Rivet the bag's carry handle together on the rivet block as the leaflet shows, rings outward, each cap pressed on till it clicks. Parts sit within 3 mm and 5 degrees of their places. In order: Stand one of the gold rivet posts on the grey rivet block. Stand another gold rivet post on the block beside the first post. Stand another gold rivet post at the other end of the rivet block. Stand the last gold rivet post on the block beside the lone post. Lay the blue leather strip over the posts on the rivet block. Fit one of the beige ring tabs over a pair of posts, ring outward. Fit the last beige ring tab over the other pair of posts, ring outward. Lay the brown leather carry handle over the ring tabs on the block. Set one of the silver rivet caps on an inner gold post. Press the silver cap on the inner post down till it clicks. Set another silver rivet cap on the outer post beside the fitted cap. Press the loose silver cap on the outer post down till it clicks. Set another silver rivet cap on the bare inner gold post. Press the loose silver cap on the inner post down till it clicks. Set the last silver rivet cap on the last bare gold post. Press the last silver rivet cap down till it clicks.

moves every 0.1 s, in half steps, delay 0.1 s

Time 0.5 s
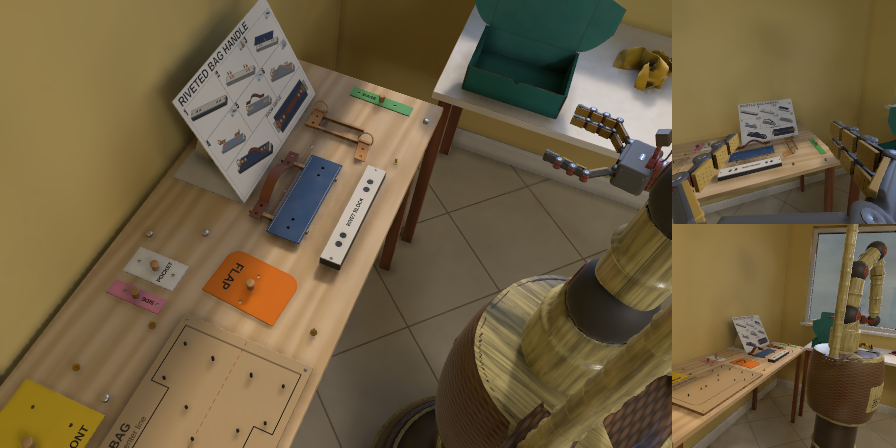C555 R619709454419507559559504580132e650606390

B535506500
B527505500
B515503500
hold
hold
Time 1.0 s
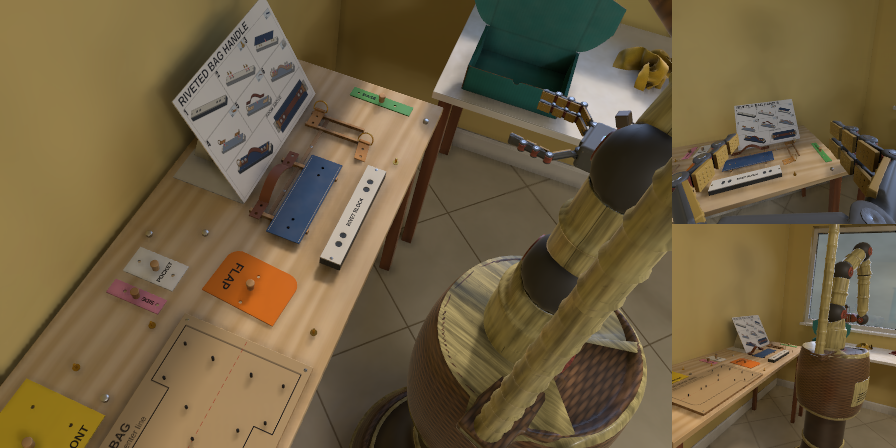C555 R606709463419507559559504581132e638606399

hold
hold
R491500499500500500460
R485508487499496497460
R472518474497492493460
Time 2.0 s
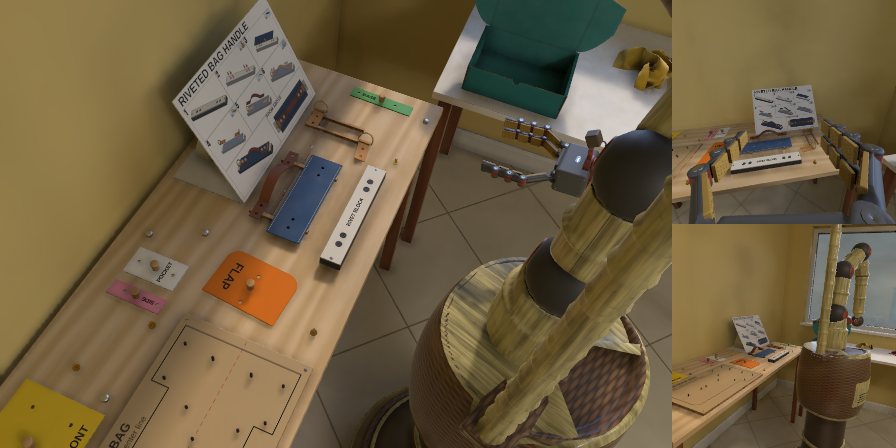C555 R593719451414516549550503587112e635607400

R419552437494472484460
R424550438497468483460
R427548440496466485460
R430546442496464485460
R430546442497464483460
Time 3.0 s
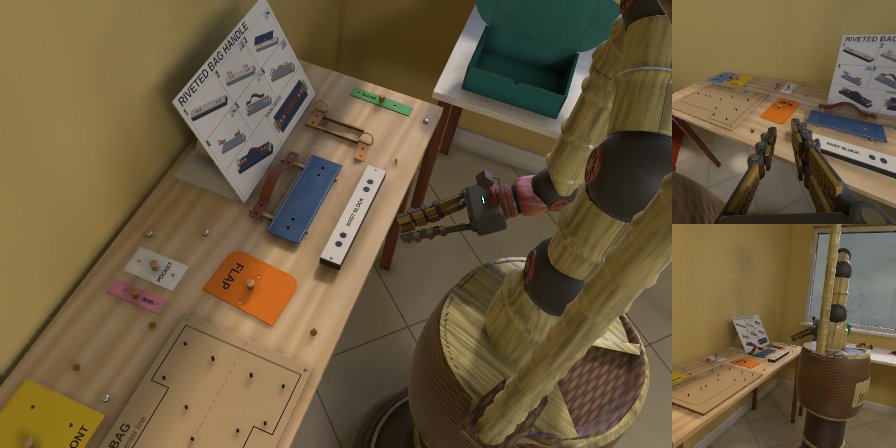C555 R553747420410544495496502600024e613613416

R422550437504474483500
R422552437504476483500
R421552438504480483500
R423550440506486485500
R426548442507490486500
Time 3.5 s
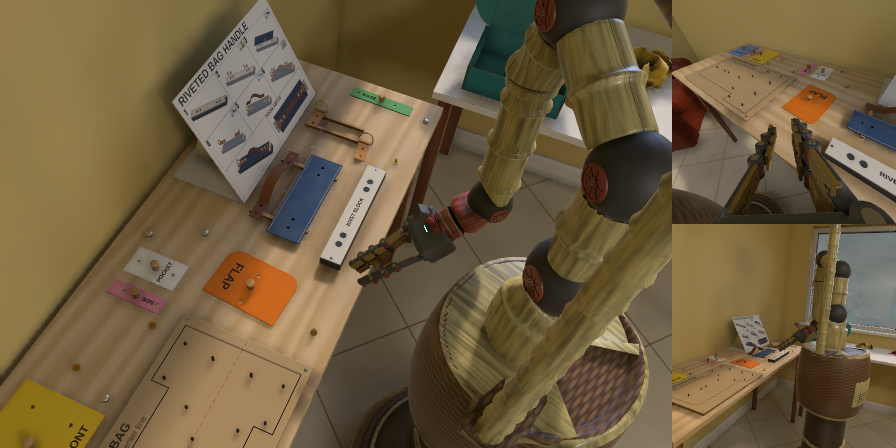C555 R530763402423559476472502596024e587618417

R426548442507490486500
R426546445506492487500
R440538454505494489500
R455528467503496492500
R472516481503498495500
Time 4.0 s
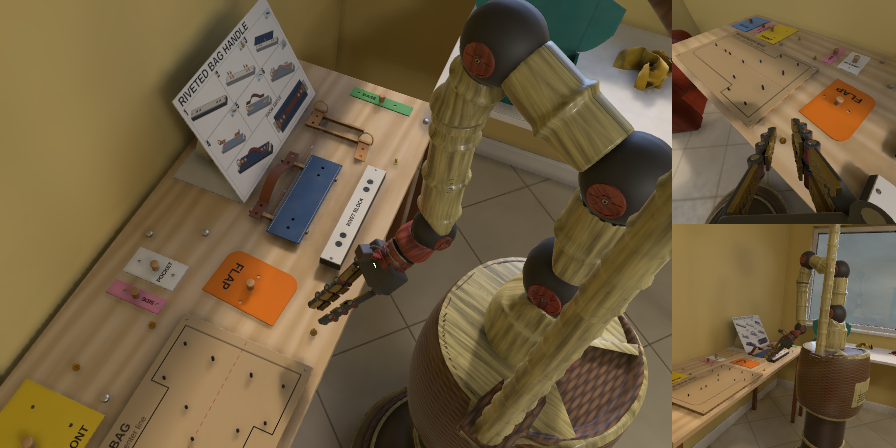C555 R512776388433569474464500593024e563624406

R485506490
R493500495500500500500
R498498499
hold
hold
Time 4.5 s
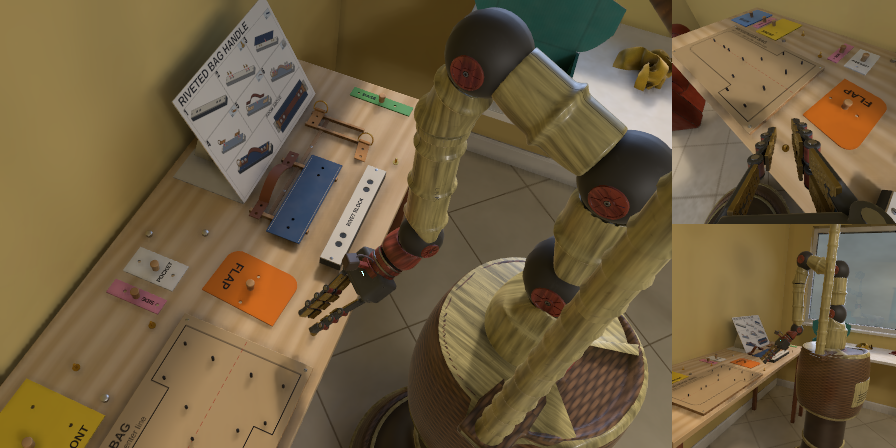C555 R509778386434571474463500593024e558625402

hold
hold
R503494499
R504494501
R504494501
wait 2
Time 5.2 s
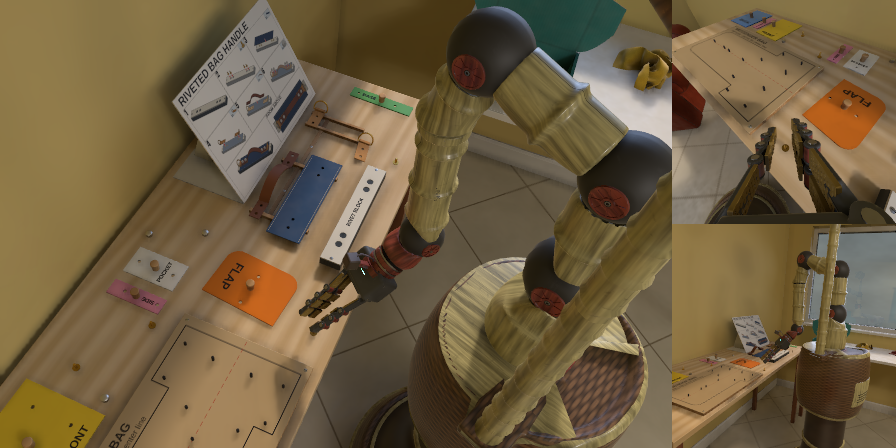C555 R509777386434571474463500593024e558625402

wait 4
R504510501
R506524502
R506536502500502500500
R506540502
R506532502
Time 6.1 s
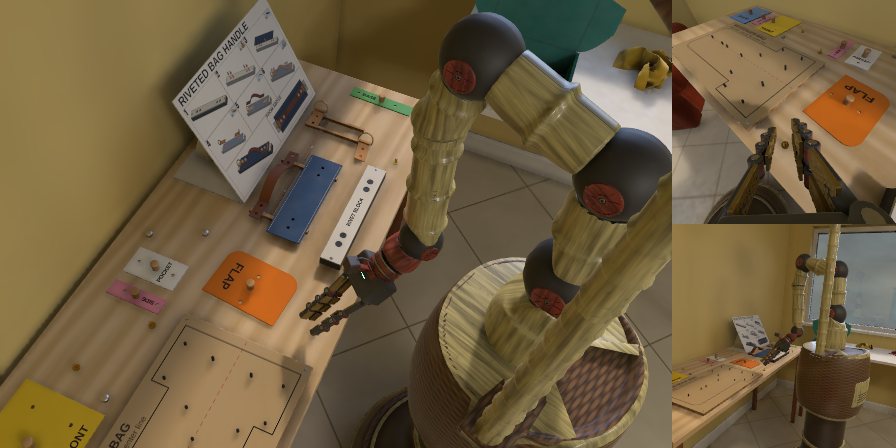C555 R510782387434571474464500593024e556630404

R504520501
R506512499
R503508499
R503504499
R503504499
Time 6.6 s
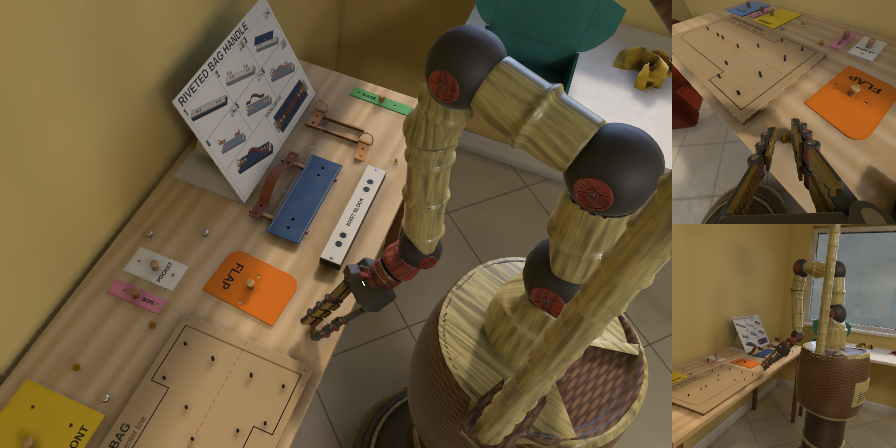C555 R510788387434570474464500593024e553636407

hold
hold
hold
hold
hold
R503500499499502497489
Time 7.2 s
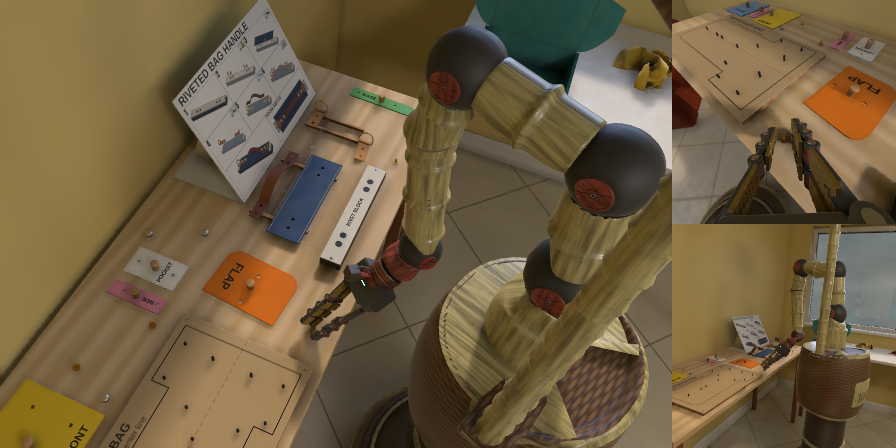C555 R510788387433570475464499593024e553636407

R503494499499502497476
R503494499498500499500
R503494499
hold
hold
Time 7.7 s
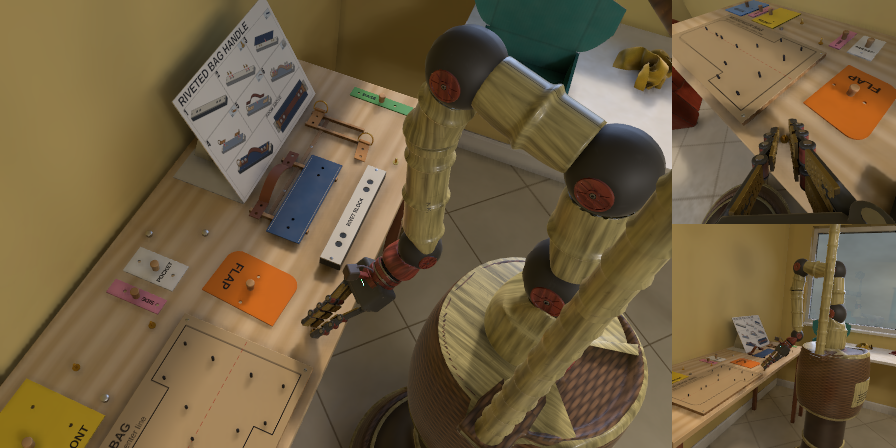C555 R510788387434571475465500594012e554635407

hold
hold
hold
hold
hold
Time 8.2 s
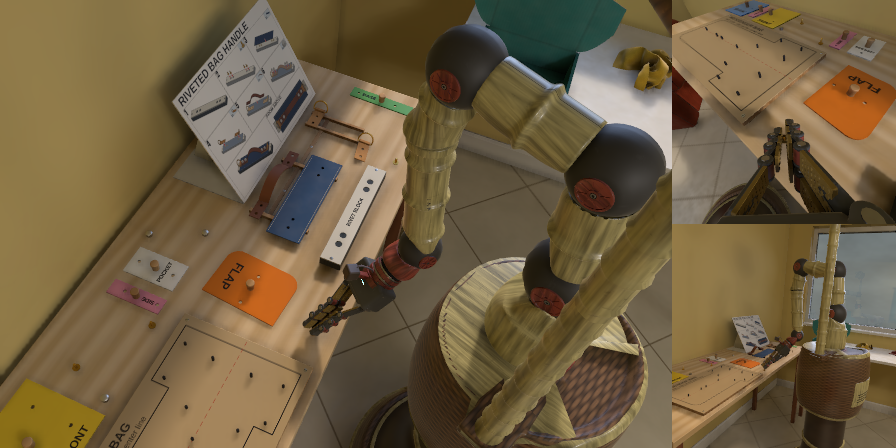C555 R510787387434571475465500594004e554635407

R503478502
R505458506500502500500
R516442526500510500500
R528440551500518500500
R540460576500528500500
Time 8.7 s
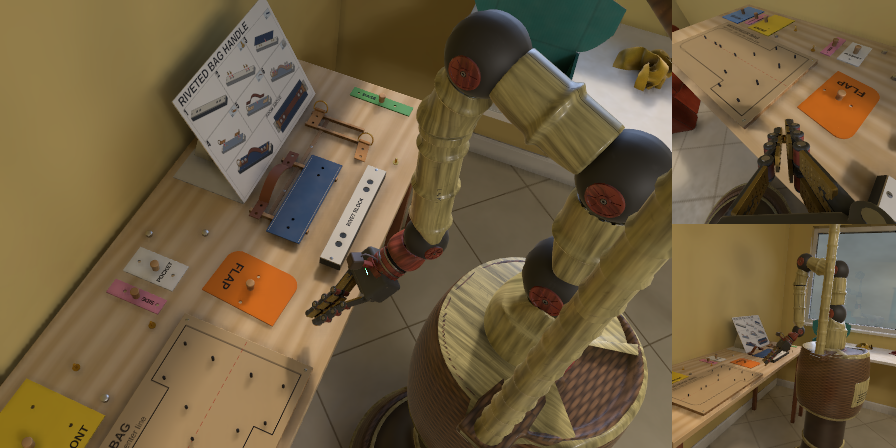C555 R511781389433571477468500595004e559628404

R545484589500534500500
R549498594500536500500
R549500594500538500500e545502533
R549500592501538498500e541502528
R548500589501538498500e537502523
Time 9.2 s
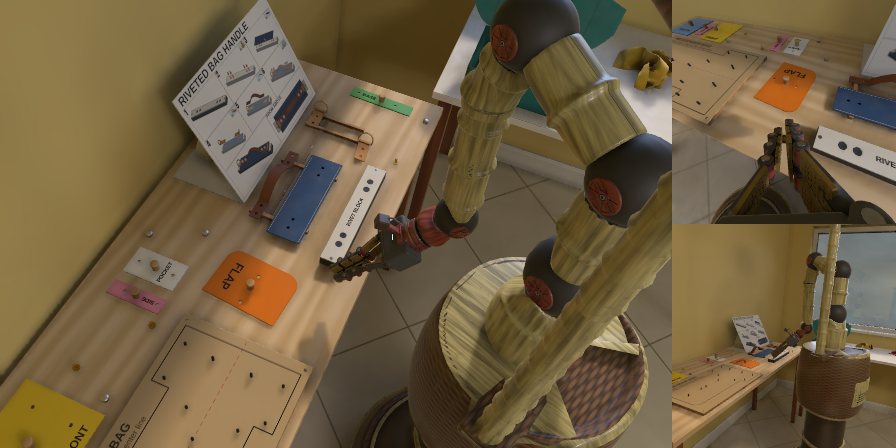C555 R523776414429570499499501600004e573623411

R548500586501538498500e534502518
R545500579501536498500
R535500565501528498500
R526498547501522498500
R517498531503514499500
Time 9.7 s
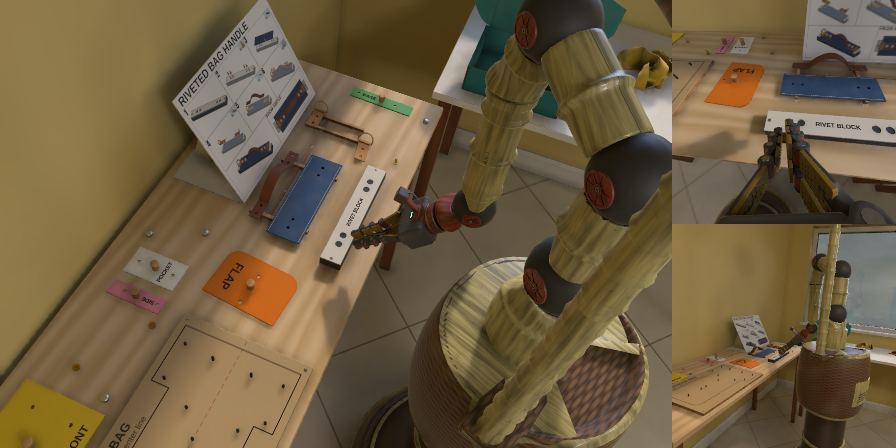C555 R534776434432571519528501596004e582623416

R510498517502508501500
R504498508500504500500
hold
hold
hold
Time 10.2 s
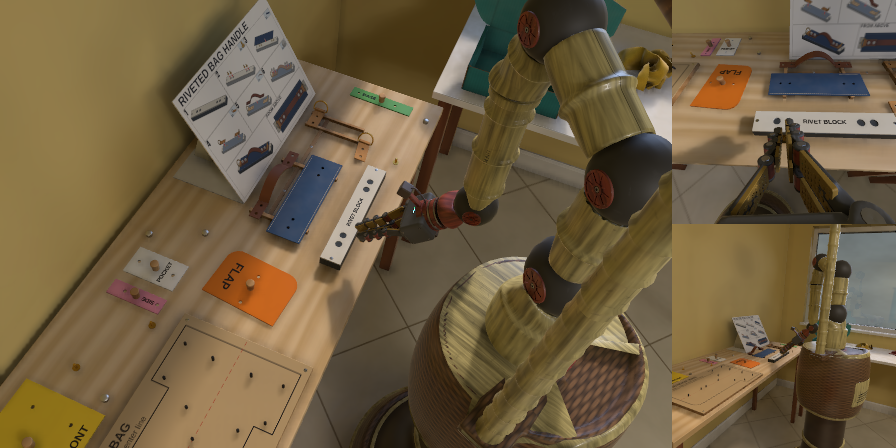C555 R535776437433571523533500594004e583623416

hold
hold
hold
R502498497
hold
R501498498
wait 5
R484498499498500496500
R463500501497500491500
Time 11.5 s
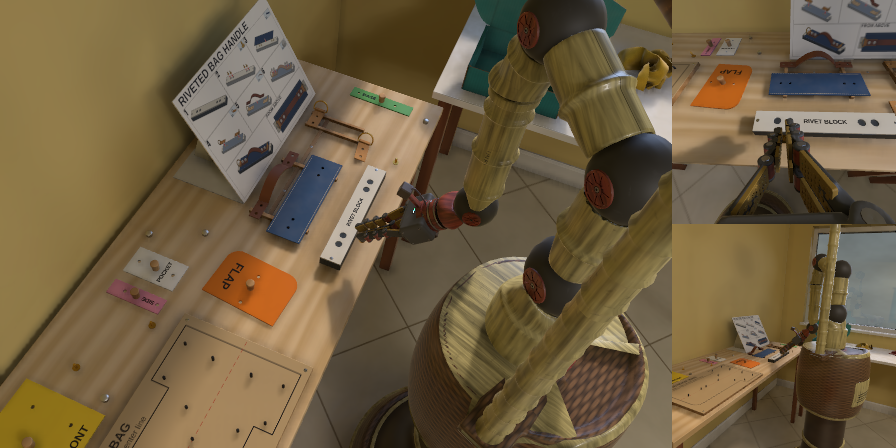C555 R535776437433571523533500594004e583623417

R444502503496500485500
R438506501496500485500
R456514501497500491500
R481520499498500496500
R498518499
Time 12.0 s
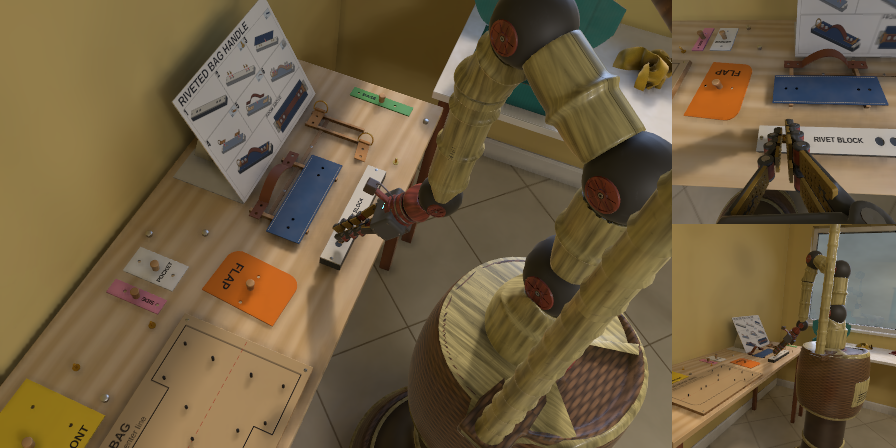C555 R523779438441578520533500594004e572621411

R503510499500500500500
R500502500502500501500
R497500501502500504500
R500500500503500509500
R506502499504500515500
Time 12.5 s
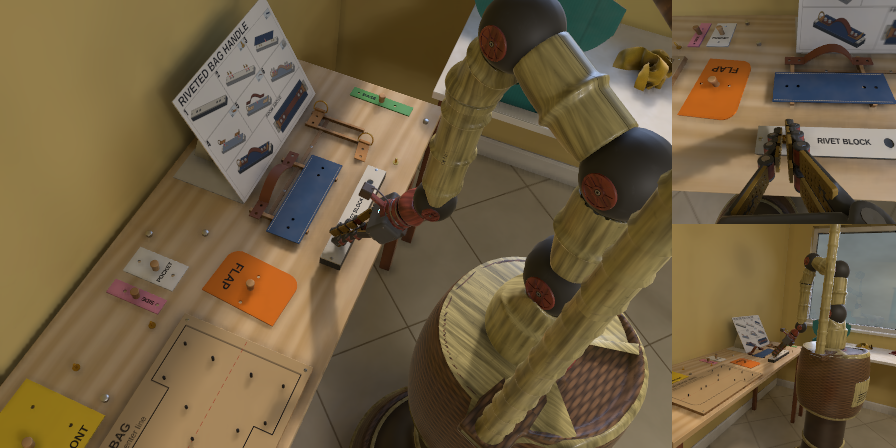C555 R522782438441578521533500594004e570625413

R506500499504500512500
hold
hold
R501498498499500497510
R501500498500500500507
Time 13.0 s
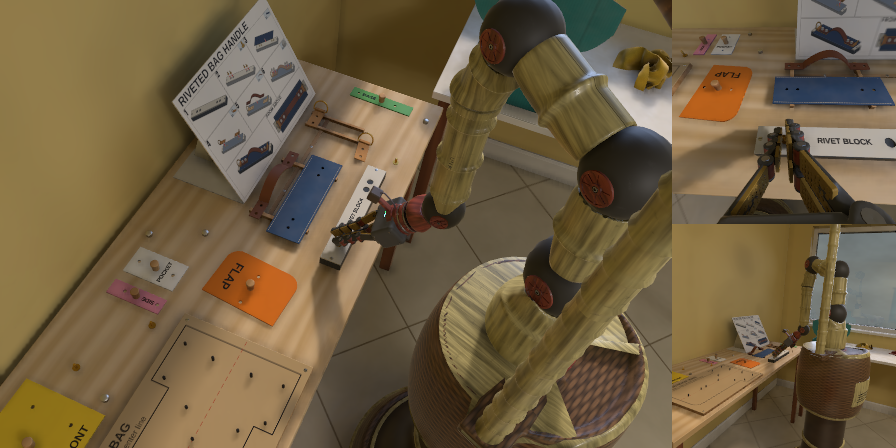C555 R522782438435573522533500594004e571628416

hold
hold
hold
hold
R500496500
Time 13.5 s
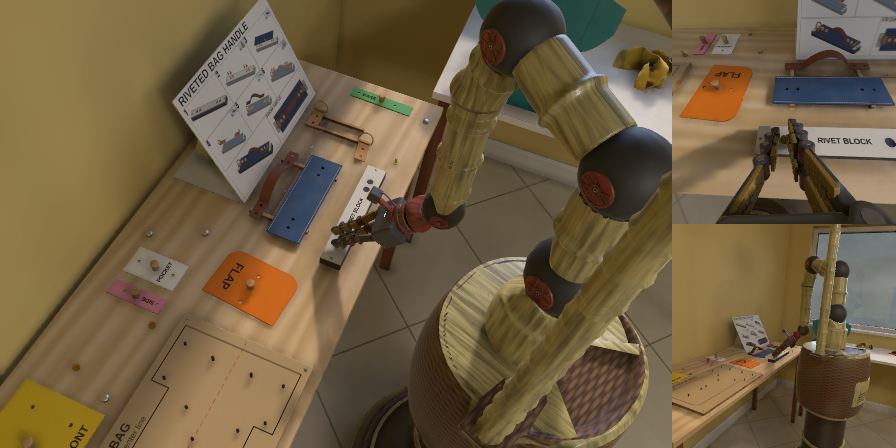C555 R522782437435573522533500594014e571628415

R500480500
R495464497500496500508
R477458487500486500500
R454464475500476500500
R437480469499468502500
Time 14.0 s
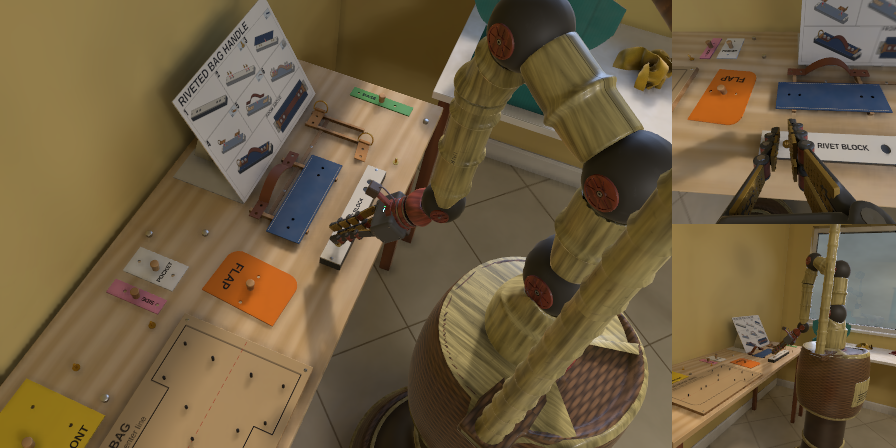C555 R521778437435573521531500595013e572623412

R429494466501464503500
R429500466501464503500
R430500464501464503500
R430500461498462503500
R428500460498462503500
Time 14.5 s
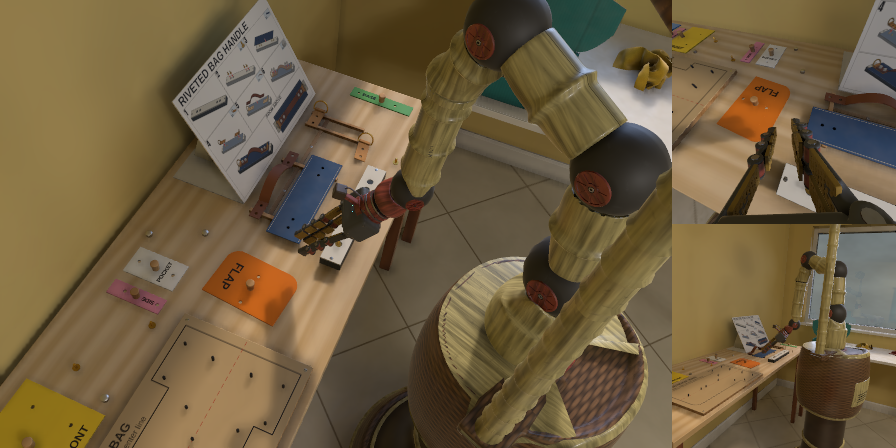C555 R502775428431573500499500600024e563623412

R424500462499464502500
R424500462501464503500
R422500461499462504500
R422500461498462503500
R421500460498464503500
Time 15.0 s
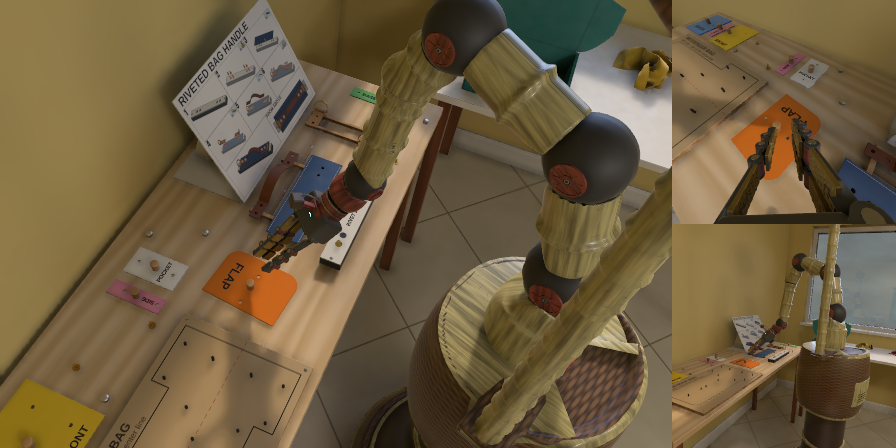C555 R484775419434572479469500595024e550627413

R421500460498464503500
R419500459499464502500
R417498458499464502500
R416498457498464503500
R414500456498464503500
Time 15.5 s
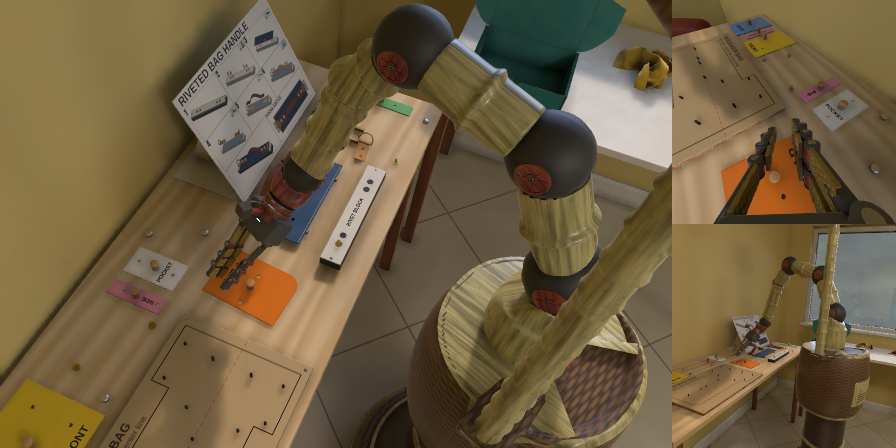C555 R460776407445571455437501578024e535633412

R413500457498464503500
R413500457498464503500
R416504457498466503500
R421508460499468504500
R438510467501474503500
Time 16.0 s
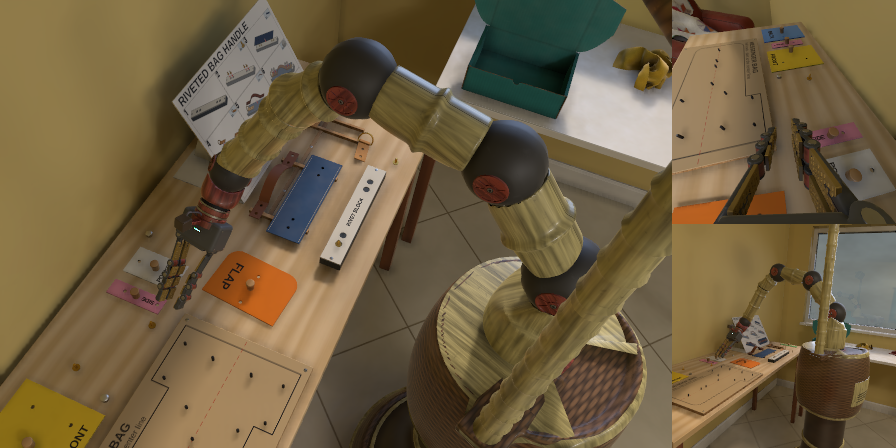C555 R436778395462569438415501553024e518646409

R455506477499482502500
R474502485499490502500
R486500493
R495498497499498502500
R501496498499500502500
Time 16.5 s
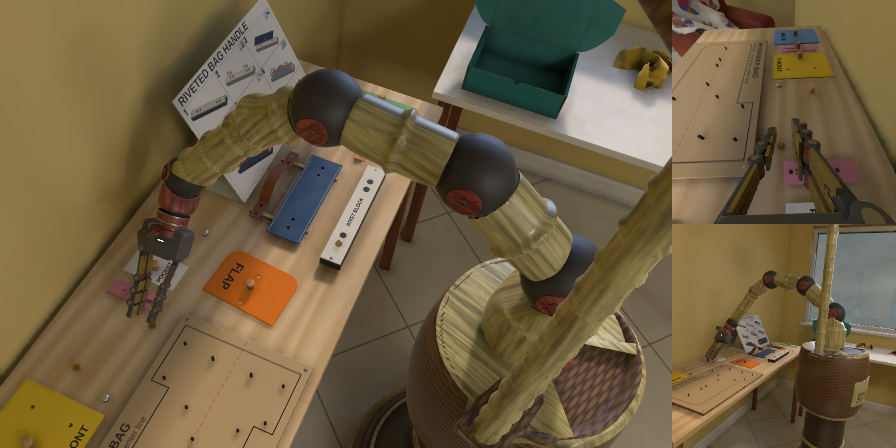C555 R425780390472569433408501539024e510656406

hold
hold
hold
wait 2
R503494502
hold
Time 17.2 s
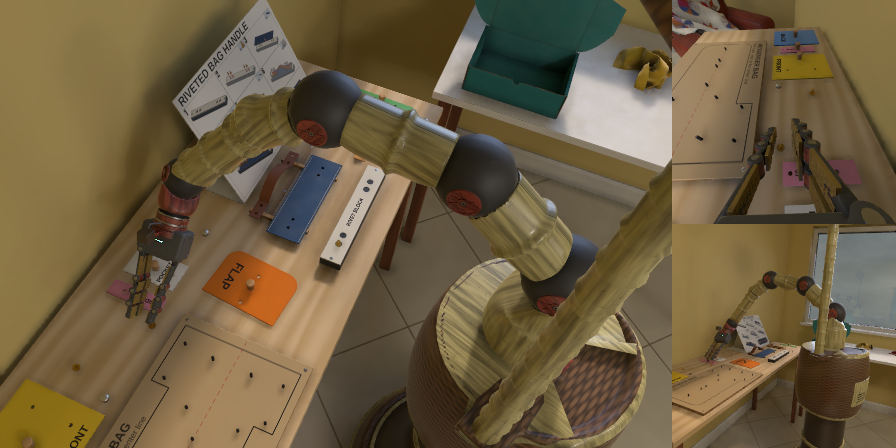C555 R424780389472568433408500539024e510656406

hold
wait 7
R508512498
R513526499
R516534499
R512528501
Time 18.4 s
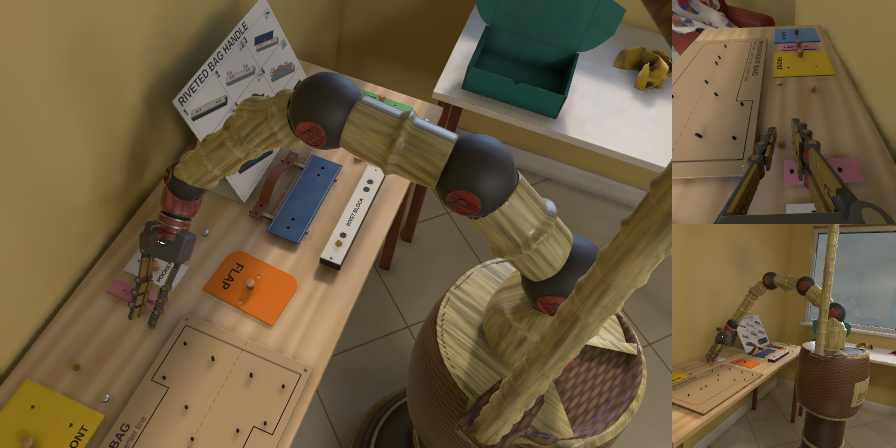C555 R425783390472568432408500539024e509658407

R510522500
R504510501
R503506499
hold
hold
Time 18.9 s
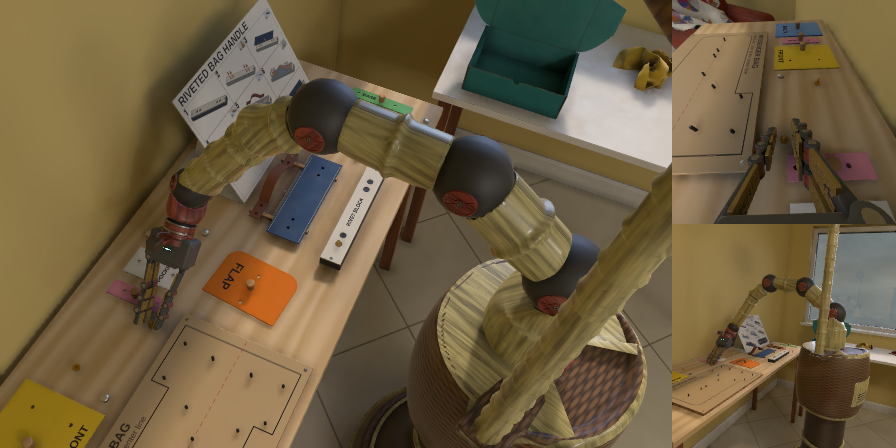C555 R427788390471568432408500539024e509661408

hold
hold
R506504499
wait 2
R506498499501500498489
R506494499501500498476
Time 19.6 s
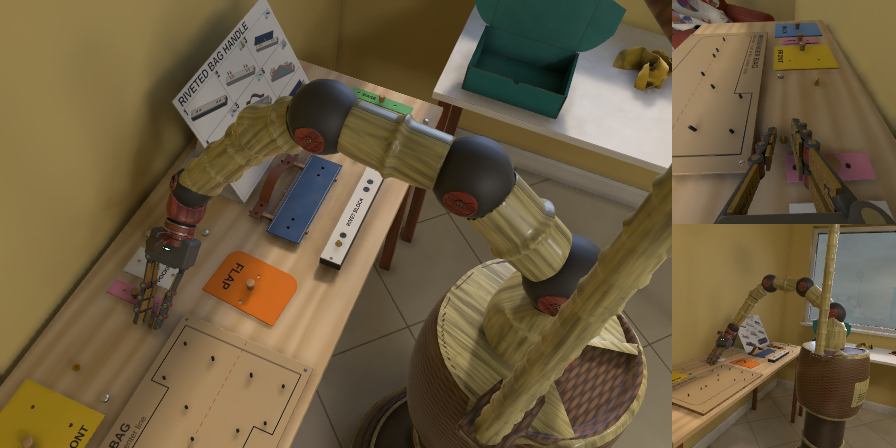C555 R426788390471568432408500539024e509662408

R504492501
hold
hold
hold
hold
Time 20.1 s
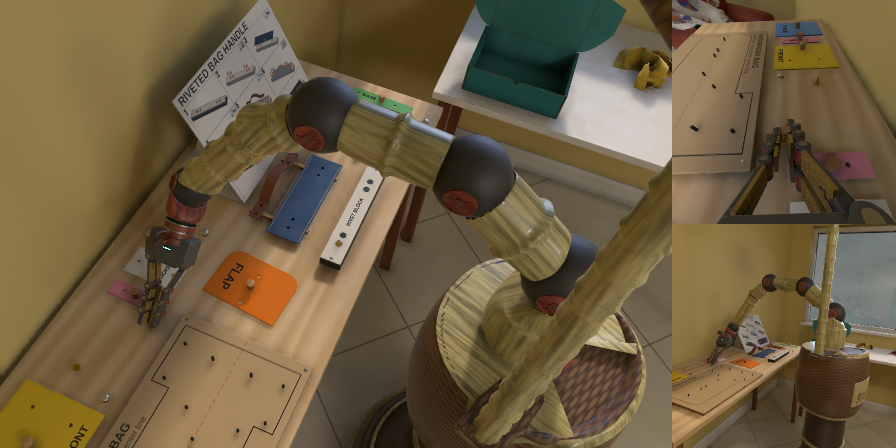C555 R427787390472568433408500539005e509661408

hold
hold
hold
hold
R504478501
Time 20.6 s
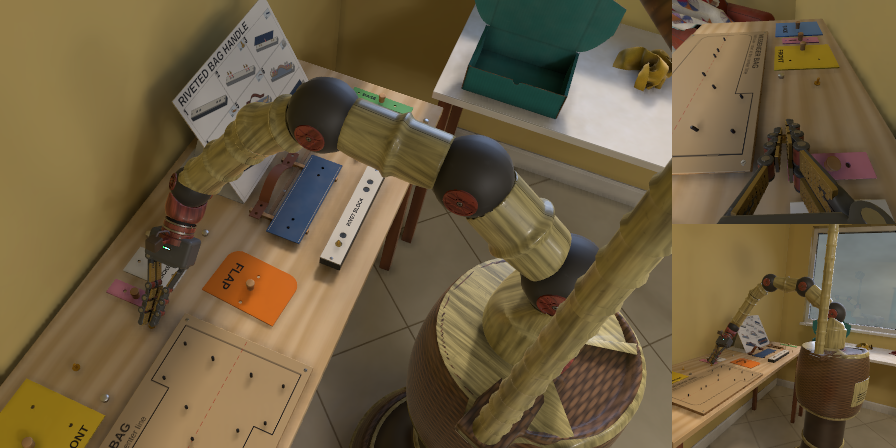C555 R427787390472568433408500539004e509660408

R509458501500502500500
R526440511500508500500
R549436521500516500500
R574454534500524500500
R591478541500528500500
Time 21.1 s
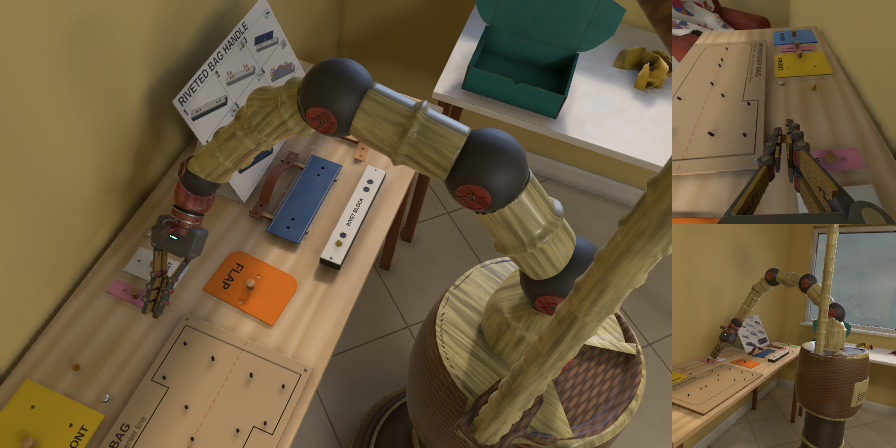C555 R432777392467568435411500545004e515649408

R599494544498530499500
R596494544498530499500
R596494544498532499500
R599496544500534500500
R599496544501534498500
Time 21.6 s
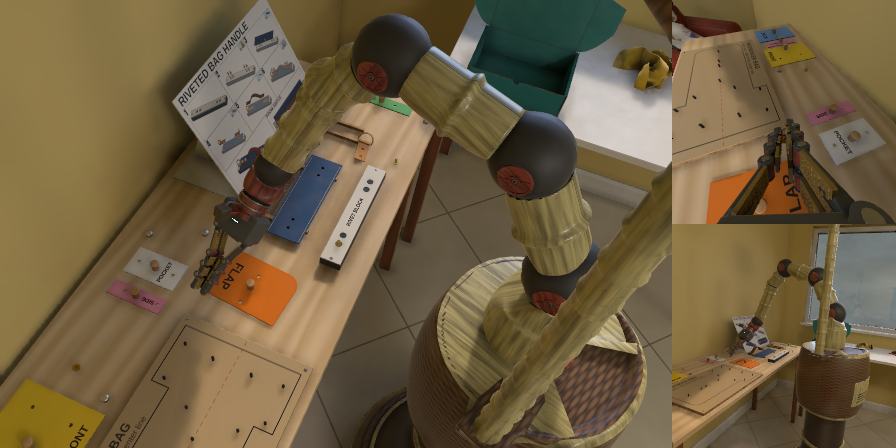C555 R456774404450568446427500568004e532636413

R599496544501534498500
R594494543501534498500
R593496542500536500500
R591496541498536499500
R589496540498536499500
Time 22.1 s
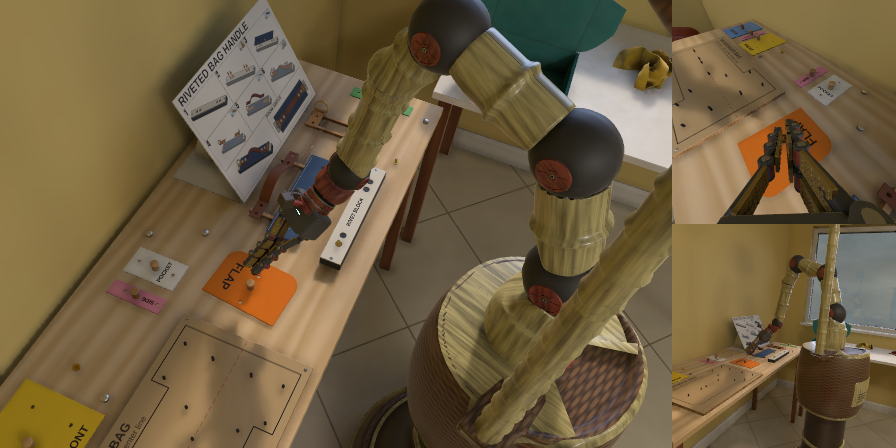C555 R481774415435568465452500588004e549628416

R585496539501534498500
R585496539501534498500
R585496539500536500500
R584496541500536500500
R580496538501536498500
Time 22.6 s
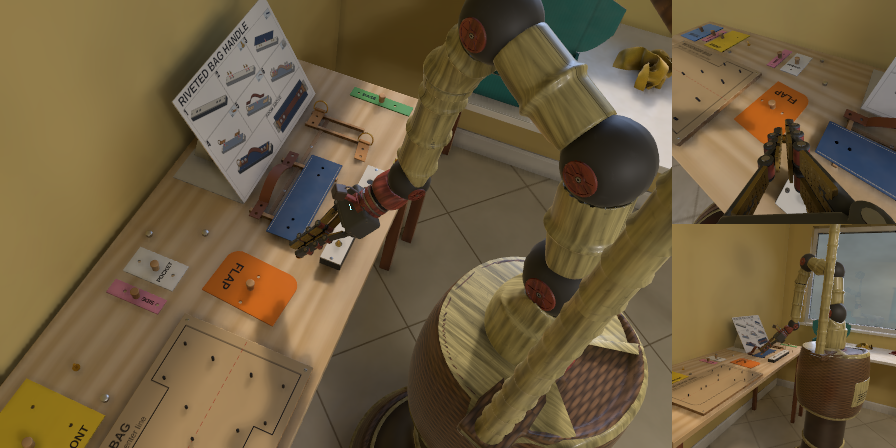C555 R504774426428568487483500599004e566625417

R579496540501536498500
R579498537500536500500
R577500536500536500500
R571502534501534498500
R565504533501532498500
